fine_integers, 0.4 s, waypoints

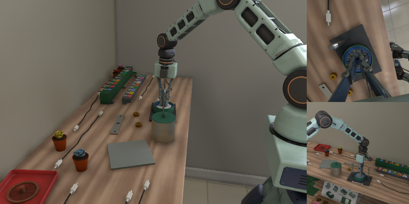R 506 -335 918, -1 1 -100, -100 -4 1, 12. Base. Camera 267 733 1391, 24 -88 -40, -96 -28 3
50643,-33495,91812,-22642,21757,149,1190,0,0,0

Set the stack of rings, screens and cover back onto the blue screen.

50643,-33494,92012,-22641,21756,146,3384,6,-11,0
